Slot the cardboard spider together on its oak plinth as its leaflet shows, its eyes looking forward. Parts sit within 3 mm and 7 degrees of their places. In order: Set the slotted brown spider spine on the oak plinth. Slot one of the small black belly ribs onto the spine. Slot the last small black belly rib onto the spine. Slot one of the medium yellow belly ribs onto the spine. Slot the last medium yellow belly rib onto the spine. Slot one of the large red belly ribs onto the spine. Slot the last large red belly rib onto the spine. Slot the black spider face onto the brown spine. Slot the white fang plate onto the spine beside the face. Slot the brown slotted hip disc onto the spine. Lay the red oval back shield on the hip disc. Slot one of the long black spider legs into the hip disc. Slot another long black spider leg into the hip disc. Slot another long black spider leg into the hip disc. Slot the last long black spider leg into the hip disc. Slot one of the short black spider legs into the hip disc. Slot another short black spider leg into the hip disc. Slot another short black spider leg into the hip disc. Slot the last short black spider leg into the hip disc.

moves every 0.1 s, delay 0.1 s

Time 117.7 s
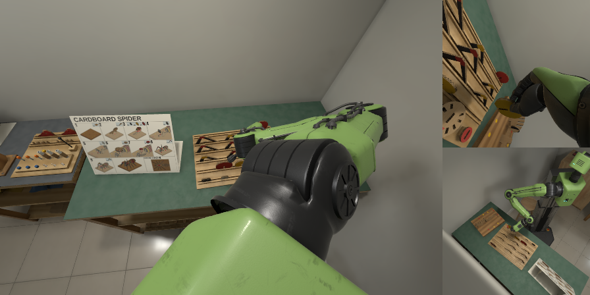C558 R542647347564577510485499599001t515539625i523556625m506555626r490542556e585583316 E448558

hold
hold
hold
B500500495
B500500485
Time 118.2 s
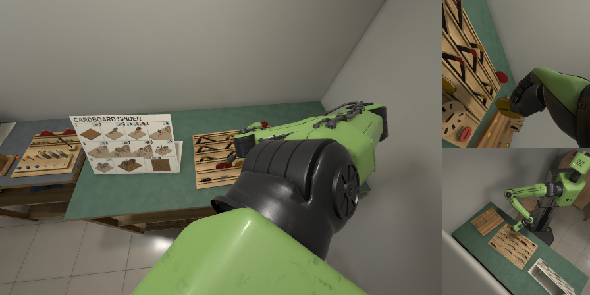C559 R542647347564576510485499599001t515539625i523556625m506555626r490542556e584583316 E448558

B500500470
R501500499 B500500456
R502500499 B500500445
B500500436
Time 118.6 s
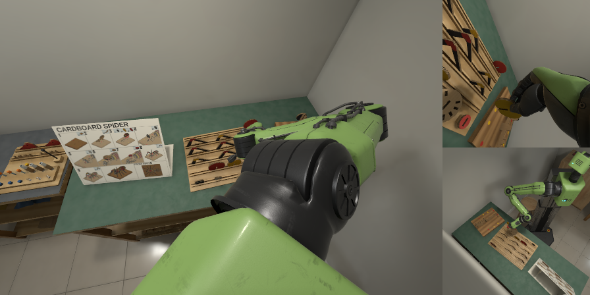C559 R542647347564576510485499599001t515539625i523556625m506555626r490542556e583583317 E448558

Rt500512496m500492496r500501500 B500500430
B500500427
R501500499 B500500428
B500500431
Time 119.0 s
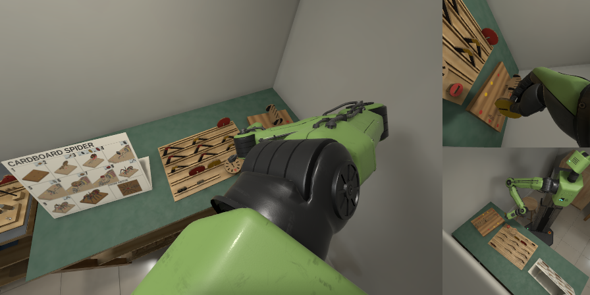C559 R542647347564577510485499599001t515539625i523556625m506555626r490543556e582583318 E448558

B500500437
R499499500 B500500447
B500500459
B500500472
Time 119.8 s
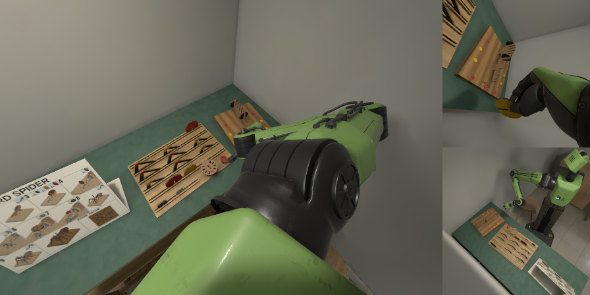C559 R542647347564577510485499599001t515539625i523556625m506555626r490543556e584583316 E448558

hold
hold
R494499514501498499500
R487498528501496498500
R483498539501495498500
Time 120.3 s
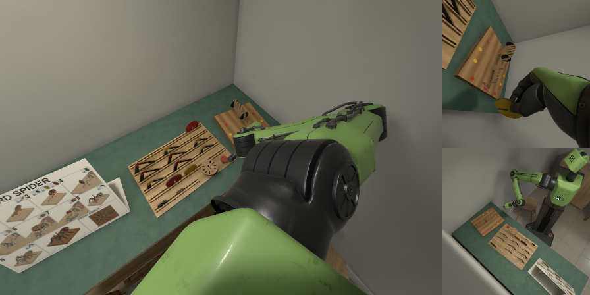C558 R541647349564576511484499599001t515539625i523556625m506555626r490543556e584584316 E448558

R482498544502494499500
R482497547501494499500i500496499
R482498547501494499500
R482499548500493499500
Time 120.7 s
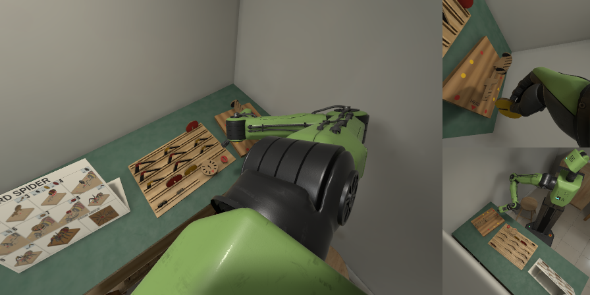C559 R534646368565574517477498597001t515539625i523556625m506555626r490543556e578591318 E448558

R483500548500493500500
R483501549499494500500
R484503549499493500500
R484504548499493501500
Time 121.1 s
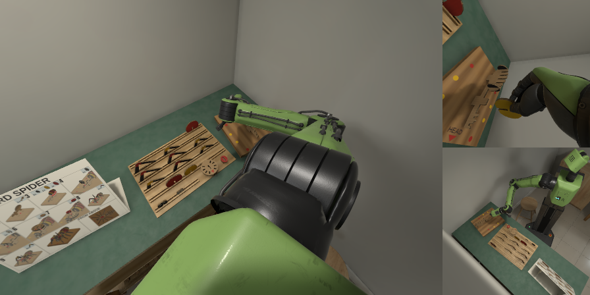C559 R526646389564574521468500595001t515539625i524556625m506555626r490543556e568599321 E448558

R485505547499493501500
R485507548499492501500
R485509546500491501500
R487510541500491501500
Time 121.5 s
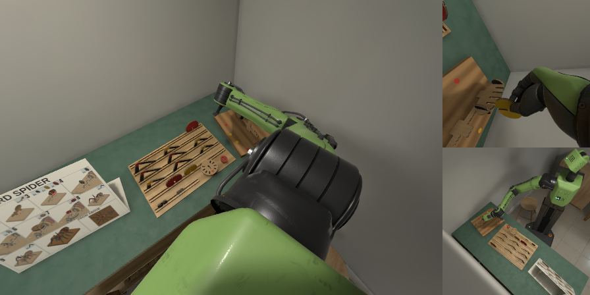C559 R519649410561575525459503591001t515539625i524556626m506555626r490543556e553606325 E448558

R489510534501492501500
R492509526501493501500
R494507518501495501500
R497504509501497501500
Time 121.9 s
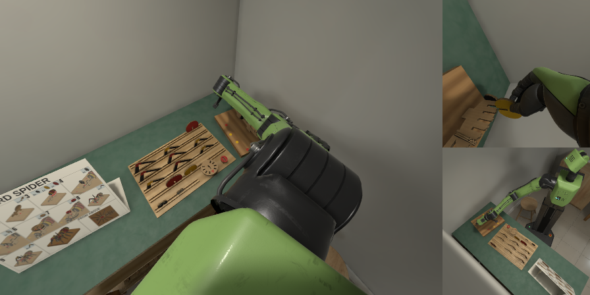C559 R514653425557576532449502586001t515539625i524556626m506555626r490543556e540607329 E448558

hold
hold
hold
R500500500
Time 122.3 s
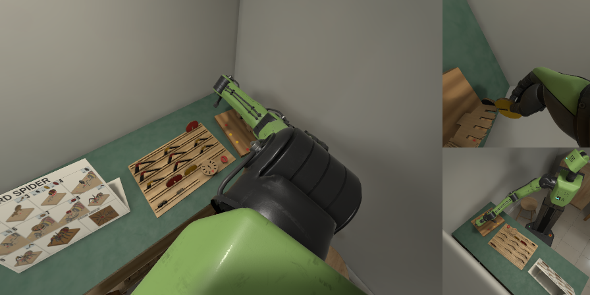C559 R513654428555576534447501584001t515539625i524556626m506555626r490543556e538607330 E448558

hold
R502501500500501500500
R506502500500502501500
R509502500501503501500
R509502500501503501500
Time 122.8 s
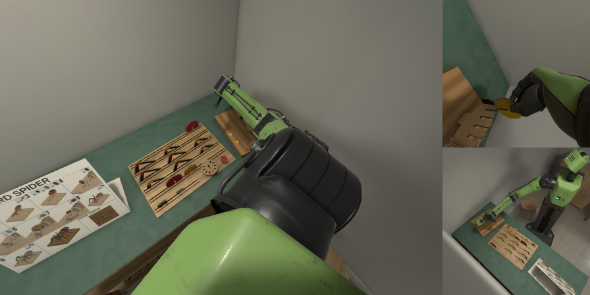C559 R514655428555576533448501585001t515539625i524556626m506555626r490543556e539607330 E448558

R506502500500502501500
hold
hold
hold
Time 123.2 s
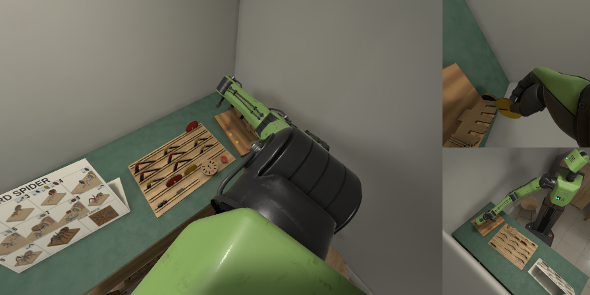C559 R517656428555577532450500587001t515539625i524556626m506555626r490543556e540607330 E448558

hold
R500505500e500505500
R500513500e500514500
R499521499e500520500
R499523500e500522500
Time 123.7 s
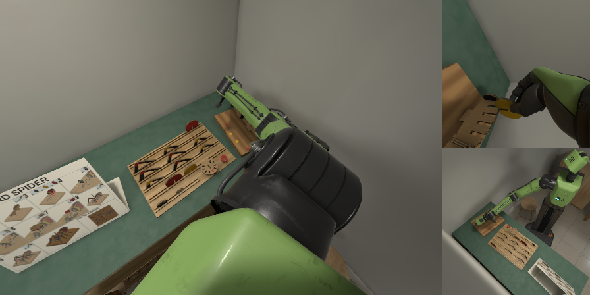C558 R517656428555577532450500587001t515539625i524556626m506555626r490543556e540607330 E448558

R500519500e500521500
R500511500e501514500
Re500505500
hold
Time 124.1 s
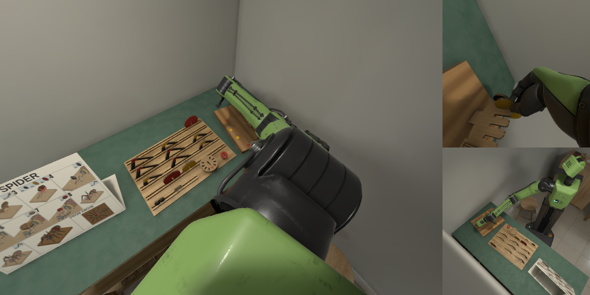C559 R517656428555577532450500587001t515539625i524556626m506555626r490543556e540607329 E448558

R500500499
hold
hold
R500501500
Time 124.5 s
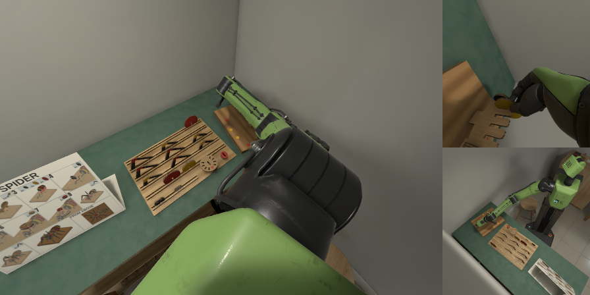C559 R517656428555577532450500587001t515539625i524556626m506555626r490543556e540607330 E448558

R500505500e500506500
R500512500e500513500
R500516500e500518500
R499515500e500517500
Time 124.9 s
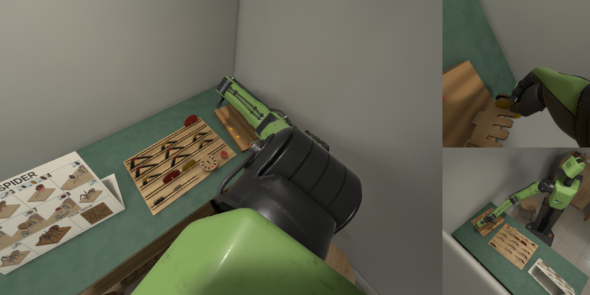C558 R517656428555577532450500587001t515539625i524556626m506555626r490543556e540607330 E448558

R500509500e501511500
hold
hold
hold
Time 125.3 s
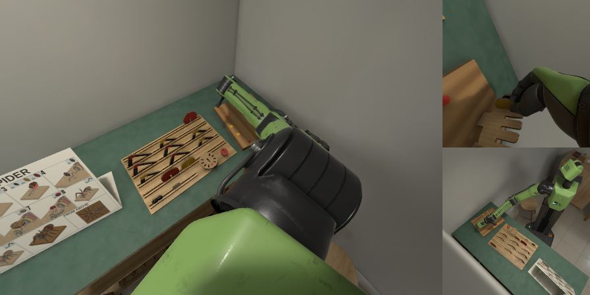C559 R517655428555577532450500587001t515539625i524556625m506555626r490543556e540607330 E448558

hold
Rt501507498i500497499m499494497
Rt500502500i500499500m500499500
Rt500499500i500501500m500501500
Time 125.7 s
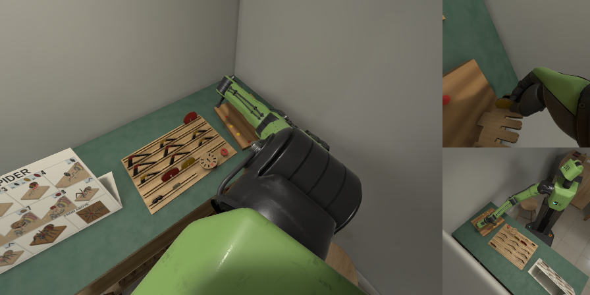C558 R517655428555577532450500587002t515539625i524556625m506555626r490543556e540607330 E448558

Rt500498500i500503500m500503500
Rt500497500i500504500m500504500
Rt500495500i500505500m500505500r500500501
Ri500502500m500503500r500498505
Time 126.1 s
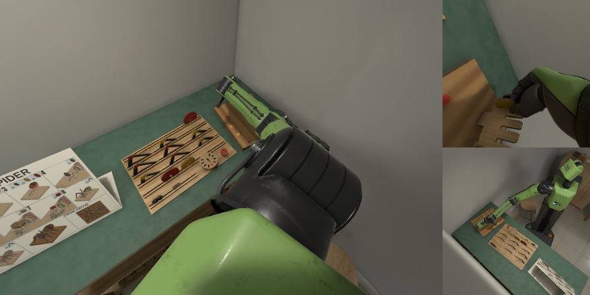C559 R517656428555577532450500587008t515536625i524560626m506559626r490543556e540607330 E448558

Rt500498499r500497506
Ri500499500r500498507
Rr500499505
hold
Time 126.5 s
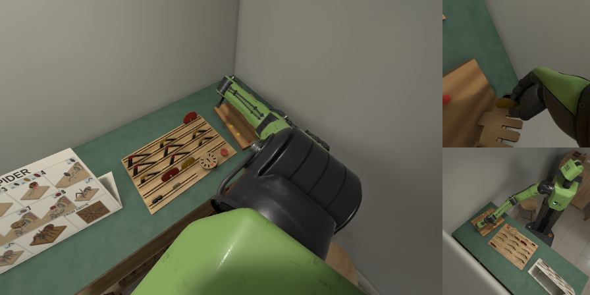C559 R517656428555577532450500587013t515533624i524561626m506561626r490540563e540607330 E448558

Rm500500499r500500502
hold
hold
hold
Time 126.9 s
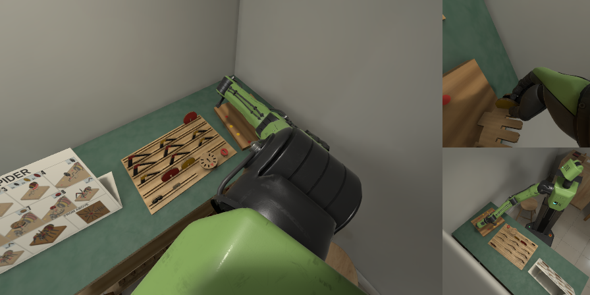C559 R517656428555577532450500587012t515533624i524561626m506561625r490540566e540607330 E448558

R499497500e500497500
R499490500e500491500
R500485499e500485500
R501486499e500486500
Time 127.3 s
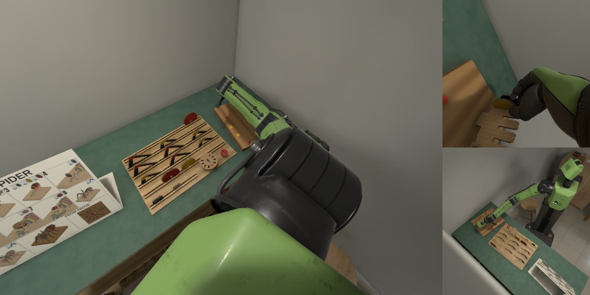C559 R516655428555577532450500587013t515533624i524561626m506561625r490540566e540608330 E448558

R501493499
R500499500
hold
hold
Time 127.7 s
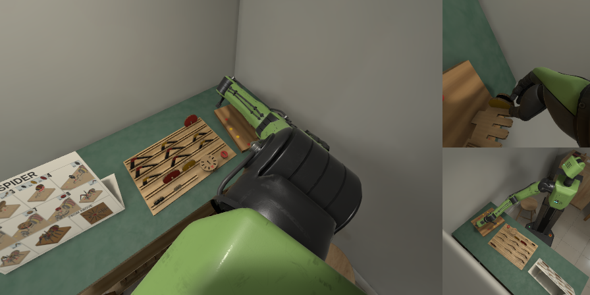C559 R517656428555577532450500587013t515533624i524561626m506561625r490540566e540607330 E448558

hold
R504493489500503500500t500496500i500504500m500503500
R509487478500507500500m500504500
R514486468500509499500
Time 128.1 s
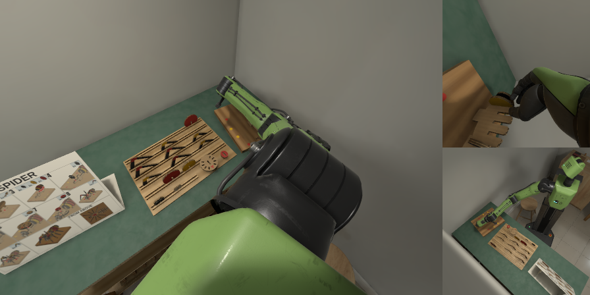C559 R518654425556577530453500588016t515531624i524562626m506562625r490540566e542607329 E448558

R518488460500511498500
R520490457501512498500
R521493456501512498500
R522496455501511498500
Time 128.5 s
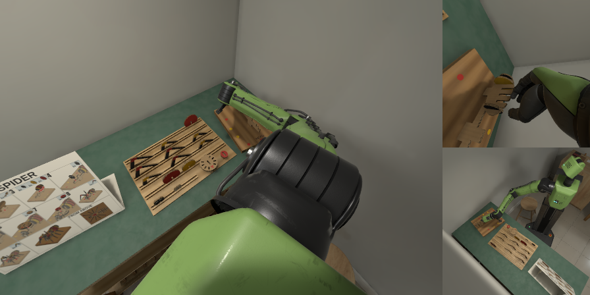C559 R526649408562575522467499595020t515529624i524564626m506565625r490540566e556604325 E448558

R522498454502510498500
R522500454502510498500
R522501454502510498500
R522502454502509498500
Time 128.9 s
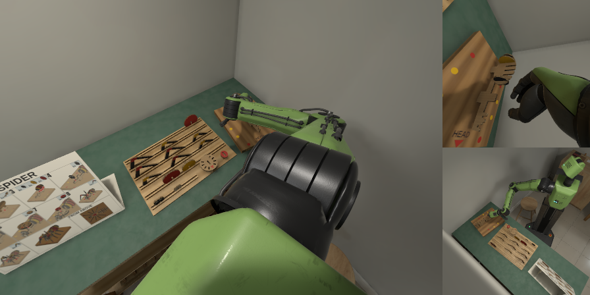C559 R535648388566573515481496598020t515529624i524565626m506565625r490540566e570597321 E448558

R523502455502509499500
R523503456502509499500
R524505456502508500500
R525506456502508500500
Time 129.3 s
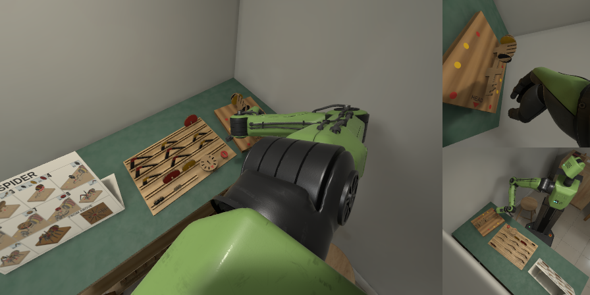C559 R545649368569572510493493599020t515529624i524565626m506565625r490540566e579589318 E448558

R526506456501508500500
R527507457501508501500
R527508458500509501500
R527510459499510501500
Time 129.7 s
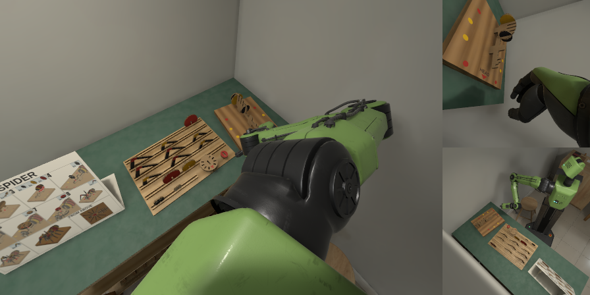C559 R557652350569573504504490599020t515529624i524564626m506565625r490540566e585581316 E448558

R527512459498511501500
R525512462498511501500
R521511467498511501500
R516510474499509501500
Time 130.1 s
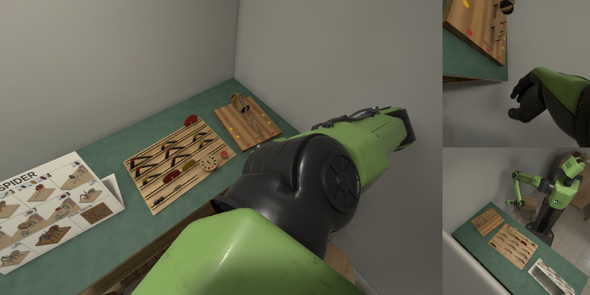C558 R568657333567574492520493598020t515529624i524564626m506565625r490540566e591580308 E448558

R512508480499507501500
R507505489499504500500
hold
hold
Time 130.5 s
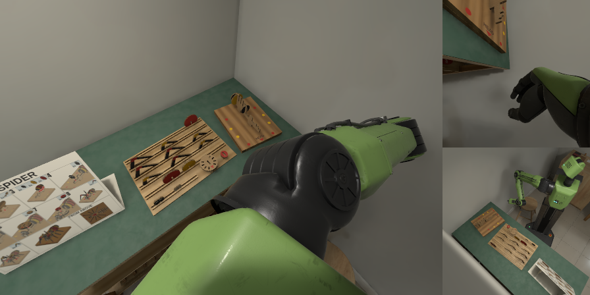C558 R572659325565574486528494596020t515529624i524564626m506565625r490540566e594581302 E448558

hold
hold
B500500504
B500500513
B500500524
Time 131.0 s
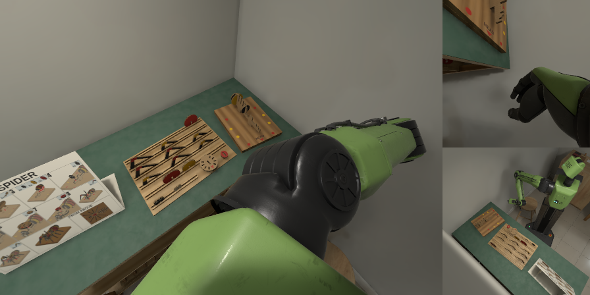C558 R572659325565574486528494596020t515529624i524564626m506565625r490540566e593581302 E448558

B500500534
R498500500 B500500543
B500500551
B500500558
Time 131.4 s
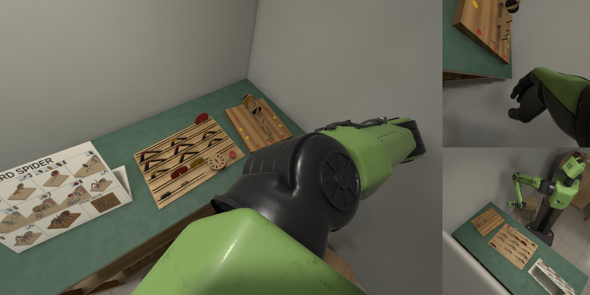C559 R572659325565574485528494596020t515529624i524565626m506565625r490540566e593581302 E448558

B500500564
B500500570
R499500501 B500500574
B500500578
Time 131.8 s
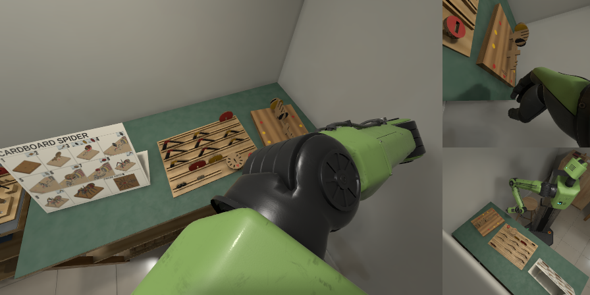C559 R572659325565574485528494596020t515529624i524565626m506565625r490540566e593581302 E448558

B500500580
B500500581
B500500581
B500500580
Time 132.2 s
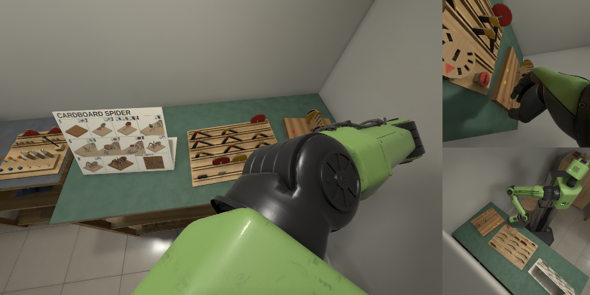C559 R572660326565574485528494596020t515529624i524565626m506565625r490540566e593582302 E448558

B500500577
B500500573
B500500567
R500499499 B500500562
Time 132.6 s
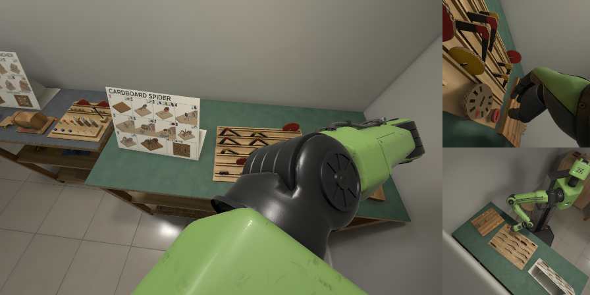C559 R572659326565574485528494596020t515529624i524565626m506565625r490540566e593582302 E448558

B500500554
B500500546
B500500537
R501500499 B500500529
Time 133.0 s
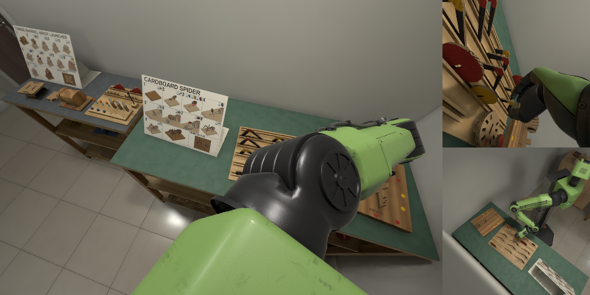C559 R572659326565574485528494596020t515529624i524565626m506565625r490540566e594582302 E448558

B500500519
B500500509
R501500499
hold
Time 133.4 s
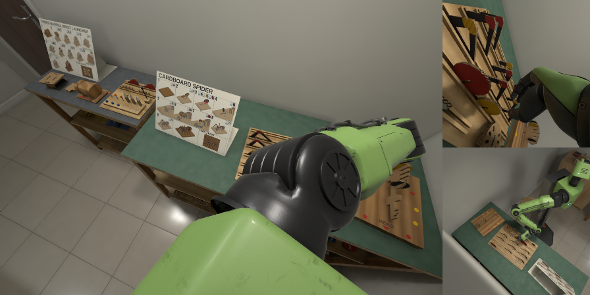C559 R572659325565574485528494596020t515529624i524565626m506565625r490540566e594581302 E448558

hold
hold
R499500501
R499501501
hold
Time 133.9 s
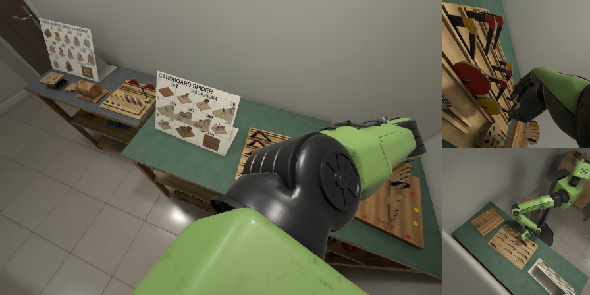C559 R572659325565574486528494596020t515529624i524565626m506565625r490540566e594581302 E448558

hold
hold
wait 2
R498500501
hold
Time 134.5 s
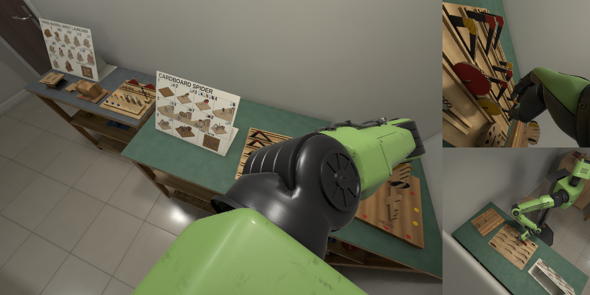C559 R572660326565574485528494596020t515529624i524565626m506565625r490540566e593581302 E448558

hold
hold
R500502500
R500507500e500507500
R500513500e500513501
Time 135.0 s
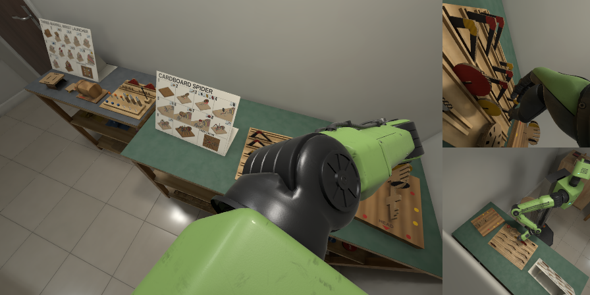C559 R572660326565574485528494596020t515529624i524565626m506565625r490540566e593582302 E448558

R499514500e500514501
R499508500
hold
R500499499
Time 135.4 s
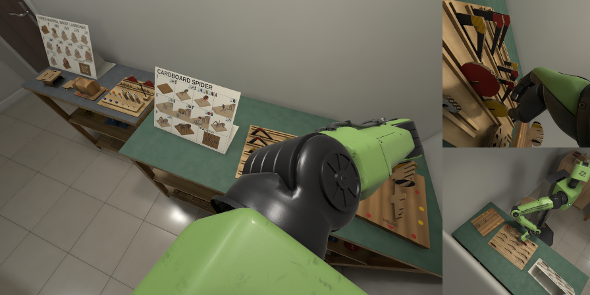C559 R571660326565574485528494596020t515529624i524565626m506565625r490540566e593582302 E448558

hold
hold
R501511501498501502500
R502521501497502503500
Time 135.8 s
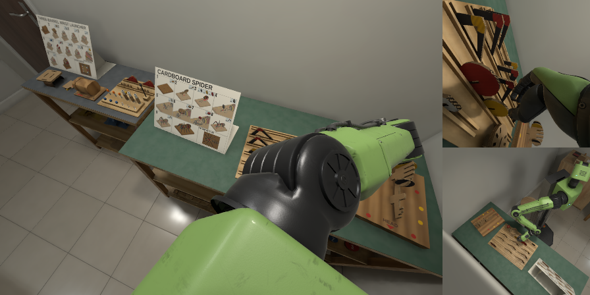C559 R571660326565574485528494596020t515529624i524565626m506565625r490540566e593582302 E448558

R502521501497502503500
R501516500498501503500
R500509500
R499503500
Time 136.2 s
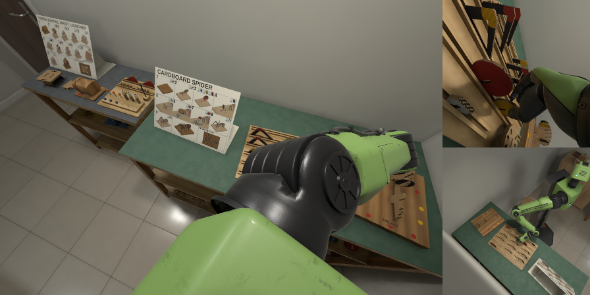C558 R572668326562576481530499595020t515529624i524565626m506565625r490540566e593587297 E448558

R499500500500500500500
hold
Rt500505500i500495500m500497500
Ri500494500m500496500
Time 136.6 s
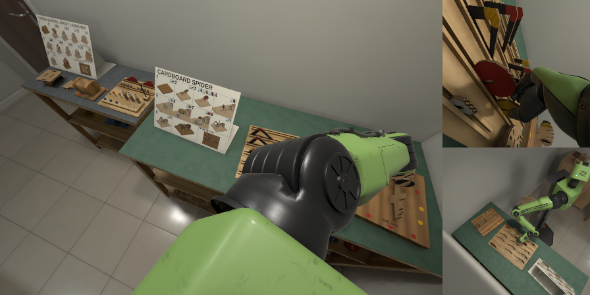C559 R572669326561577480531500595020t515529624i524564626m506565625r490540566e593587297 E448558

Rt500505500i500494500m500496500
Rt500505500i500494500m500496500
Rt500504500i500494500m500496500
Rt500504500i500494499m500496500
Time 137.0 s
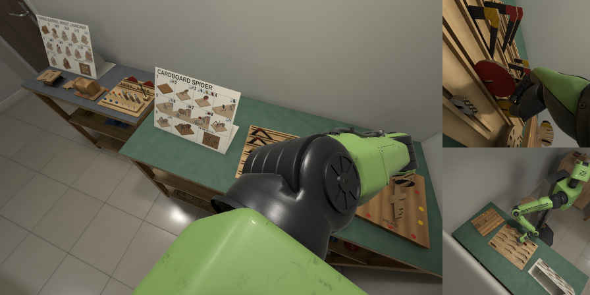C559 R572669326561577480531500595007t515536624i524557626m506559625r490540566e593587297 E448558

Ri499497499m500496500
Rt500500499i499499499m500496500
Rm500496500
Rt500503500i500498500m500500499
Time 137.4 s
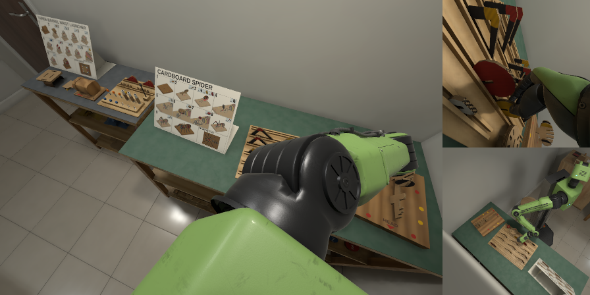C559 R572669326561577480531500595004t515536625i524555626m506555625r490540566e593587297 E448558

Rt501509498i499497499m500500499r500500499
Rt501513496i499495498m500498498r500500497
Rt501513496i498493498m500495498
Rt501511496i498493497r500500497
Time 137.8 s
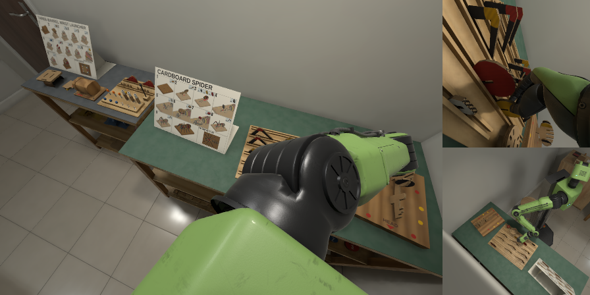C559 R572669326561577480531500595002t515538624i524555626m506556625r490540564e593587297 E448558

Rr500500497
Ri499493497
Rm499495498r500500497
hold
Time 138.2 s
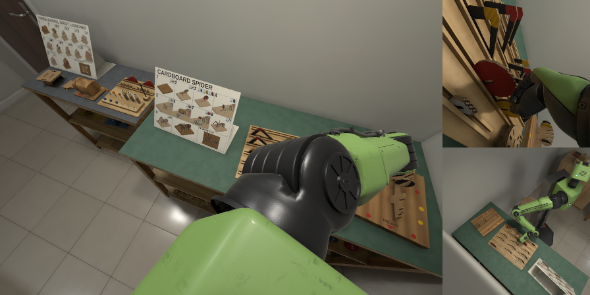C559 R572669326561577480531500595002t515538624i524554625m507555625r490540560e593587297 E448558

Rr500501497
hold
R500497499e500497500
R500490499r500501499e500491500
R500483500e500484500
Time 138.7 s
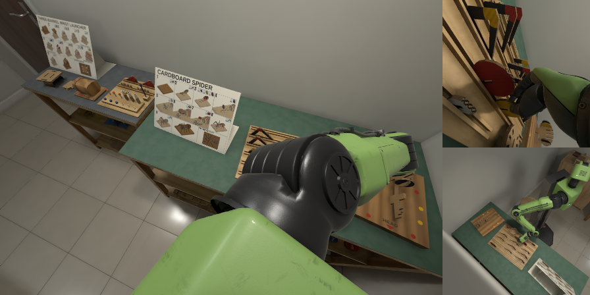C559 R572668326561577480531500595002t515538624i524554625m506555625r490541557e593587297 E448558

R500477500e500479501
R500473500r500501499e500475502
R500472500e500474503
R500476501e500477501
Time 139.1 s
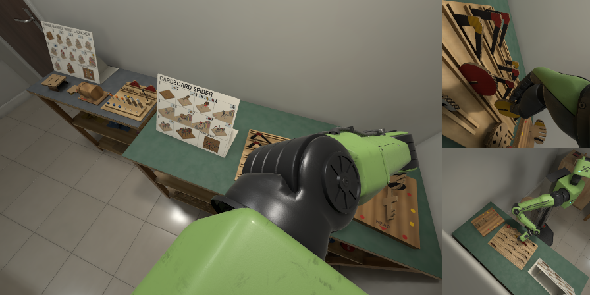C558 R572667326562576481530499595002t515538624i524554625m506555625r490543556e593588297 E448558

R500477501e500478500
R500476500e500478501
R501476500e500477501
R501477500e500478500
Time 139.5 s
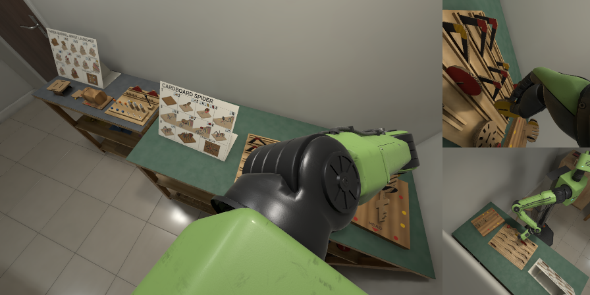C559 R572667326562576481530499595002t515538624i524554625m506555625r490543556e593587298 E448558

R500477501e500478500
R500477501e500479500
R500478500e500479499
R500483500e499482497
